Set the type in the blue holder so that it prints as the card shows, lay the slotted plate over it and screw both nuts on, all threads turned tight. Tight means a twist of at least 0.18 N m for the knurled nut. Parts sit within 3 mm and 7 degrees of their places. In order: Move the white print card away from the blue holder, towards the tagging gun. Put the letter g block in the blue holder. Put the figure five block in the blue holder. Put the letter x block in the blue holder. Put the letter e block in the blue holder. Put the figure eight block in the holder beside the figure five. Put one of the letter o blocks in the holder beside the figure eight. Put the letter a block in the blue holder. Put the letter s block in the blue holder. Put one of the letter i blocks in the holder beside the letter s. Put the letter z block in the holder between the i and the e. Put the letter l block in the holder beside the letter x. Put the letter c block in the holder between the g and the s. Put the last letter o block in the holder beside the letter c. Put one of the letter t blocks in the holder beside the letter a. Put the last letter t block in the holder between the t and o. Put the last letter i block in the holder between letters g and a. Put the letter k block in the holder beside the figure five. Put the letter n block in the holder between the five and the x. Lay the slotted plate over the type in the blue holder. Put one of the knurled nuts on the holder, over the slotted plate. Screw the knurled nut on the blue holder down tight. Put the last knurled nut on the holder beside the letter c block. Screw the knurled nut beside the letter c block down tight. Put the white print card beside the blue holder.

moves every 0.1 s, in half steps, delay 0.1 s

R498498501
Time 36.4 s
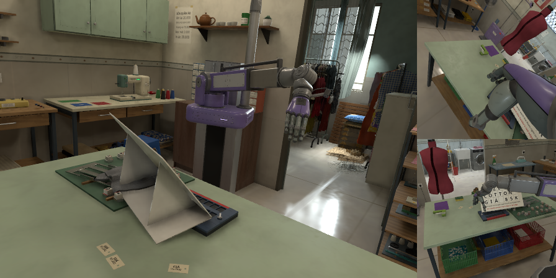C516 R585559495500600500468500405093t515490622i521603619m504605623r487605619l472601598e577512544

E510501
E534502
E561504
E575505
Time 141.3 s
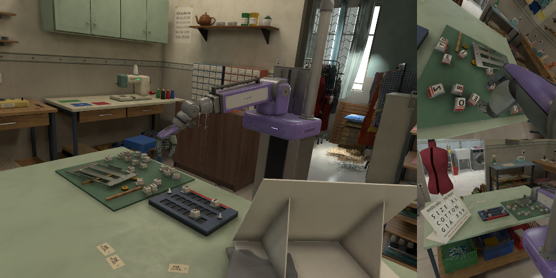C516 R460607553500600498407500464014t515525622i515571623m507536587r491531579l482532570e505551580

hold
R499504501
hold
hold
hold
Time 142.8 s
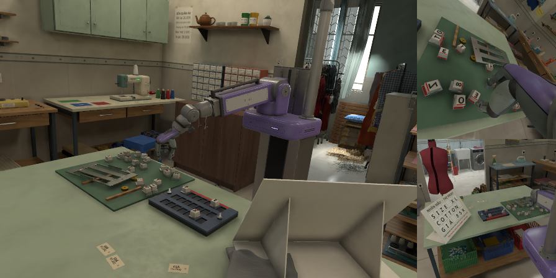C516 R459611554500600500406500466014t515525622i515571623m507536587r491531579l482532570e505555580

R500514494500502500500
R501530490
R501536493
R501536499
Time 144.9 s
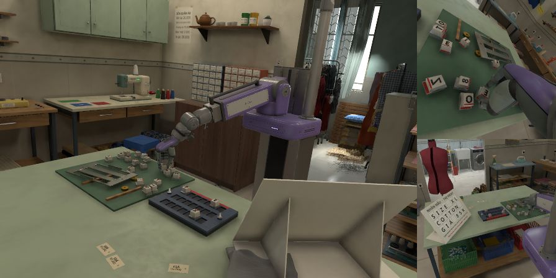C516 R459619552500600500406500467004t515531622i516565623m507534583r491530575l483531566e505561578

R501448501m500499496r500499496l501500498
R499472501
R499492501m500500497r500500496l500500499
hold
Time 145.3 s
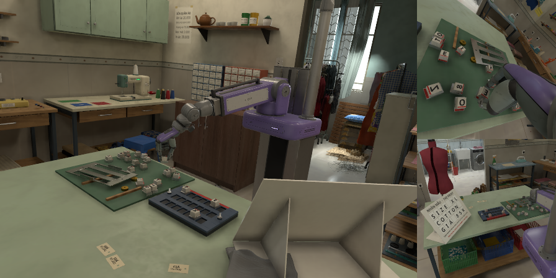C516 R460609552500600500406500467003t515531622i516565623m507533578r492529571l483531562e505554578

hold
R504484487500498500500
R511468469500494500500
R522470437500488500500
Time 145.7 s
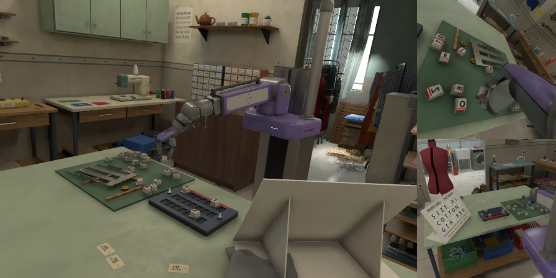C516 R460608551500600500406500466003t515531622i516565623m507533576r492529569l483531561e505553578

R531480410500484500500
R537490391500480500500
R539496382499478499500
R542498376497476500500
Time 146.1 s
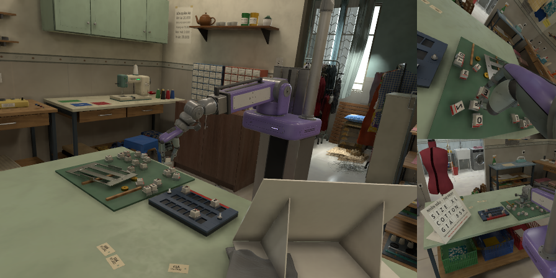C516 R466604531500600501411500455003t515531622i516565623m507533576r492529569l483531561e508550565

R542498376497476500500
R542498376499476499500
R542500376499478499500
R541500375497478500500
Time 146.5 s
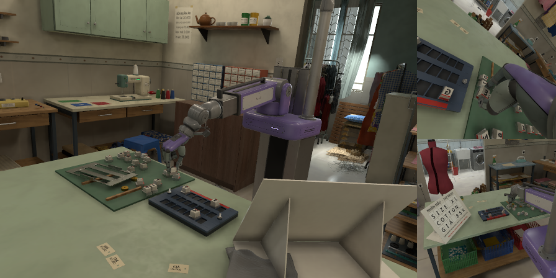C516 R475604505500600501420501441003t515531622i516565623m507533576r492529569l483531561e511550546

R542498376497476500500
R541498378499476499500
R541502381499476499500
R534522396497480500500
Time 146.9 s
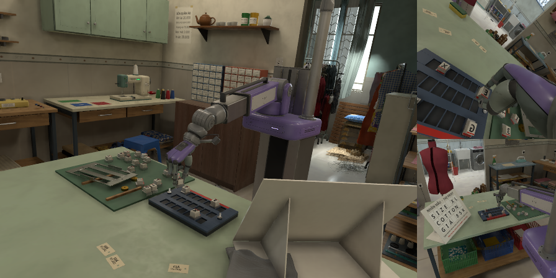C516 R484604479500600501430501428003t515531622i516565623m507533576r492529569l483531561e514550525

R527542420497486500500
R515550456497492500500
R505544486
R499526501
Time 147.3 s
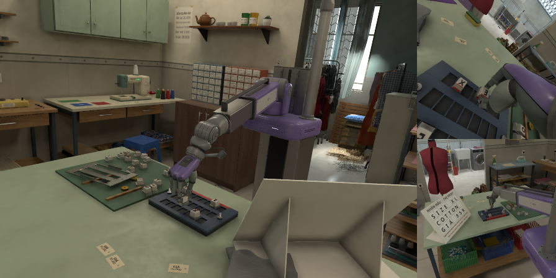C516 R489613465500600501437500422003t515531622i516565623m507533576r492529569l483531561e516557510

R499508504
hold
hold
hold
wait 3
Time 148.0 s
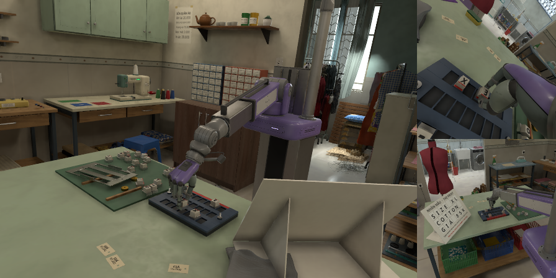C516 R489615465500600500437500422003t515531622i516565623m507533576r492529569l483531561e516560510

hold
R500496503
hold
R499496504
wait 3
R501502501
R501508501
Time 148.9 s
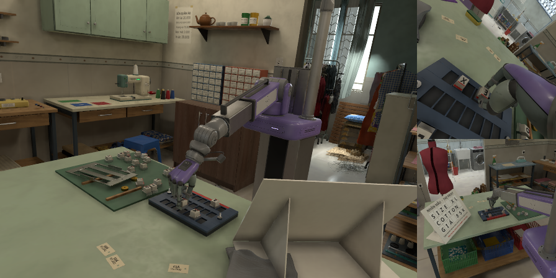C516 R488615465500600500437500422003t515531622i516565623m507533576r492529569l483531561e516560511

R500510503
R500508503
R500506503
R500504503
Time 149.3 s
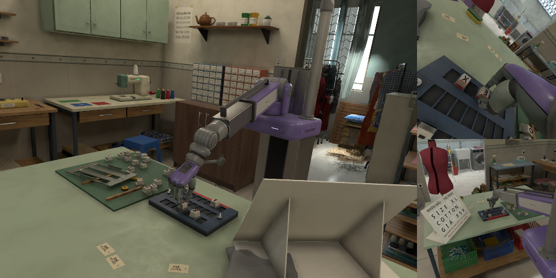C516 R489618465500600500437500422003t515531622i516565623m507533576r492529569l483531561e516562511

R500504503
R500506503
hold
hold
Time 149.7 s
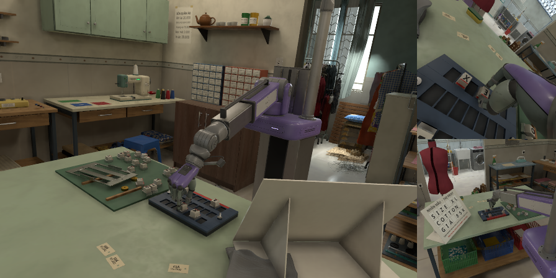C516 R489619465500600500437500422003t515531622i516565623m507533576r492529569l483531561e516563510

hold
Rt500503499i500497500
Rt500499500i500499500r500501500
Ri500501500r500500499
Rt500499500r500499500
Rt500499500i500501500r500499500
Rt500498500i500501500
Rt500497500i500503500r500500499
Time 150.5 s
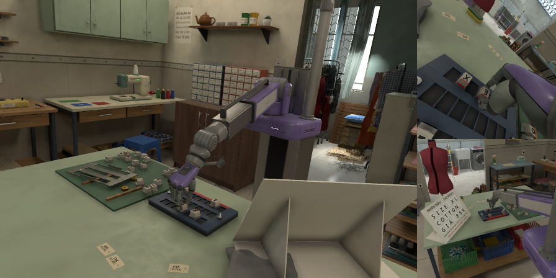C516 R489619465500600500437500422005t515530622i515567623m507533576r492529570l483531561e516563510

hold
hold
Rt500497500m500501503r500501503l500500502
R500496503m500500506r499502505l499501504
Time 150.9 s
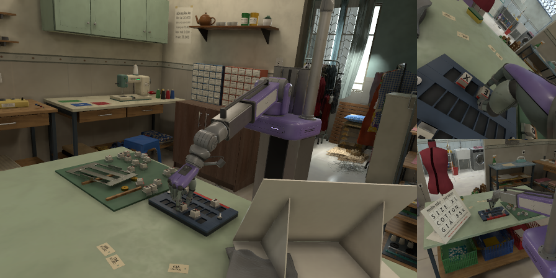C516 R489619465500600500437500422009t515527622i515570623m507533576r492529570l483531561e516563511

Rm500501506l500501505
Rm500501505r500501503l500501505
R499496501r500501503l500500504
R499492501m499501503l500500504
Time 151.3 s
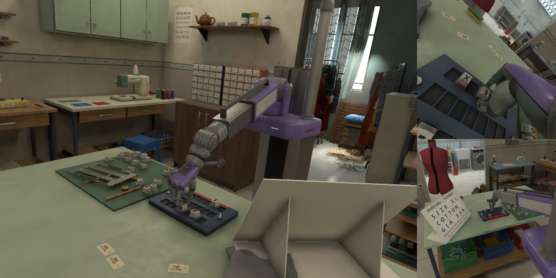C516 R489619465500600500437500422012t515525622i515570623m507534583r491531575l482531566e516563511

R500486503m499501503r500500502l500501502
R500476503l500501502
R500464503m500502502l500501502
R499454507500498500500m500501501
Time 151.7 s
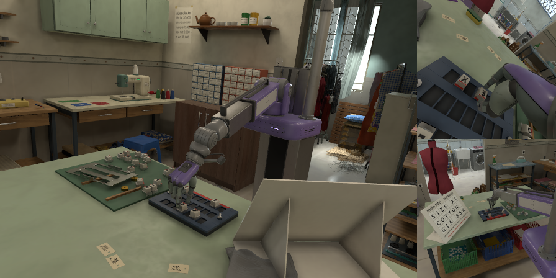C516 R489616465500600500437500422013t515525622i515570623m506535586r491531578l482532569e516561511

R496450516500494500500
R488450536500482500500
R477454567500464500500
R469466595501448499500
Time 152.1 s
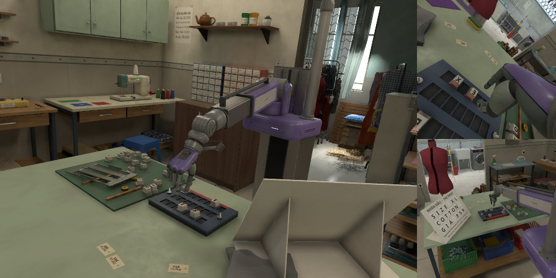C516 R487606470499600500445500417013t515525622i515570623m506536587r491531578l482532570e514553515

R462480614499438499500
R458492624499434499500
R458498629499430499500
R458500629501430499500
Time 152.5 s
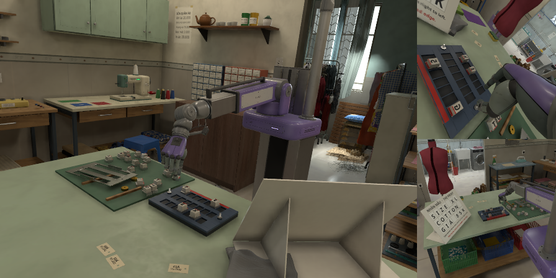C516 R479602493499600500485500401013t515525622i515570623m506536587r491531578l482532570e499549537

R456500628501430499500
R455500626501430499500
R456500628501430499500
R459508619503436497500
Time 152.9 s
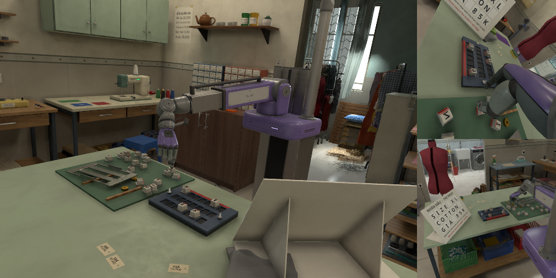C516 R470603519499600499535499406013t515525622i515570623m506536587r491531578l482532570e481549557

R466520604503442497500
R474534575504458499500
R485540544503476500500
R495534520503490500500
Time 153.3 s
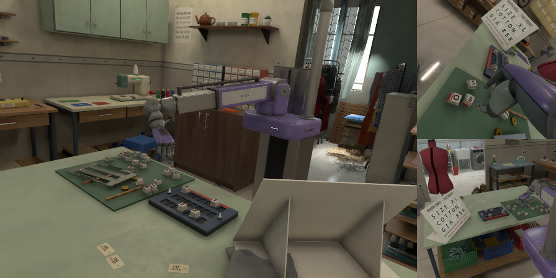C516 R464607538500600499565500424013t515525622i515570623m506536587r491531578l482532570e466552568

hold
hold
hold
hold
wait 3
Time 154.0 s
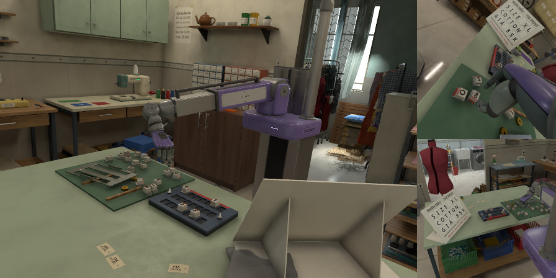C516 R464611539500600500567500426013t515525622i515570623m506536587r491531578l482532570e464556569

hold
hold
R500500500
hold
hold
R501498501
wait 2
R507514504
R513530507
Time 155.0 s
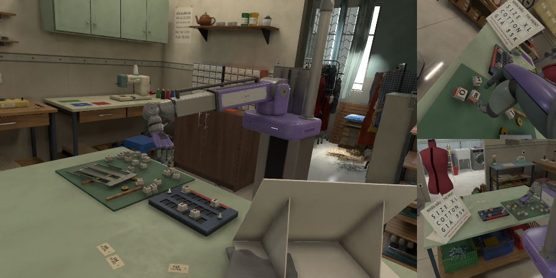C516 R464611539500600500567500426013t515525622i515570623m506536587r491531578l482532570e464556568

R511538506
R504536504
R501528501
R500520500
